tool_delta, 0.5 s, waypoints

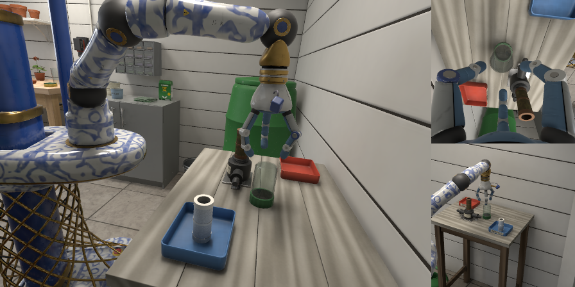R 131 175 497, 4 100 -2, -80 5 60, 68, tips 0 -42 146, 36 21 146, -36 21 146. Camera 1150, 2 32 95, 100 -7 0

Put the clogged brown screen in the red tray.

R465555434528492475501t500500500i501500500m500500500
